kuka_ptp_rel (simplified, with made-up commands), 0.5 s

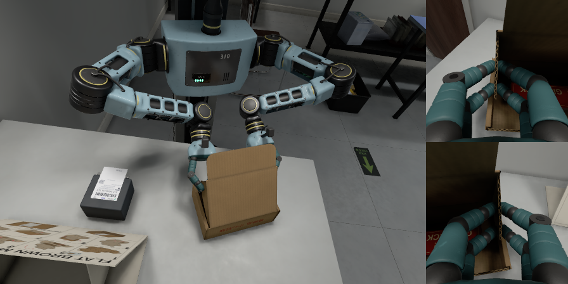R joints 105 36 -118 133 -155 90 23, 507 -116 145, 89 -11 -45, -11 -99 2, 0, tips 19 -5 131, 19 8 131, -19 9 132, -19 -4 131. L joints 99 35 -111 132 -158 92 21, 501 91 145, 89 6 -45, 7 -100 2, 0, tips 18 6 130, 19 -8 130, -19 -8 131, -19 5 131. Torso joints 601. Base. Camera 855 -255 770, -61 25 -75, 26 96 11

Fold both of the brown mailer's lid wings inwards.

R: PTP_REL {A1 0.30, A2 -0.58, A3 -1.20, A4 0.09, A5 -0.85, A6 0.13, A7 1.26}
R: SET_index({index_x 0.0, index_y -1.6, index_z -0.9})
L: PTP_REL {A1 -0.42, A2 -0.23, A3 -0.80, A4 0.22, A5 -1.67, A6 0.52, A7 0.57}
L: GRIP(0.4)
SET_torso({t1 1.2})
